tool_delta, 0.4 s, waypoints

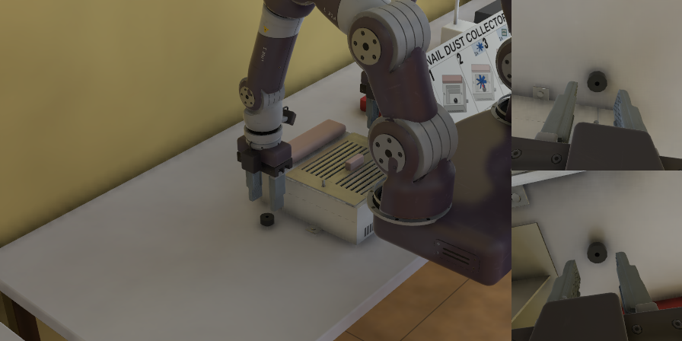R 238 864 1629, -1 100 0, -73 -1 68, 44. L -16 862 1354, 0 100 1, -73 0 68, 44. Base. Camera 924, -2 51 86, 100 4 0

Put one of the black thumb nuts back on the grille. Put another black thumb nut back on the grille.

R499499534500500513500 L499502535500501528500
